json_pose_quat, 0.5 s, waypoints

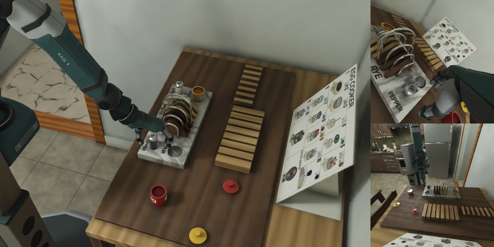R 204 -452 110, 0 -1 -100, 28 -96 1, 61, tips 15 9 124, 22 85 125, 4 85 126. Base. Camera -528 -807 1066, 64 22 -73, 32 -95 0
{"arm": {"position": [0.204, -0.452, 0.110], "rotation": [0.006, 0.990, 0.139, 0.000], "gripper": 0.061, "thumb": [0.015, 0.009, 0.124], "index": [0.022, 0.085, 0.125], "middle": [0.004, 0.085, 0.126]}, "base": [0.000, 0.000, 0.000]}

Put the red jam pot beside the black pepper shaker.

{"arm": {"position": [0.095, -0.506, 0.097], "rotation": [0.001, 1.000, 0.022, 0.000], "gripper": 0.062, "thumb": [0.015, 0.008, 0.124], "index": [0.021, 0.085, 0.125], "middle": [0.004, 0.086, 0.126]}}
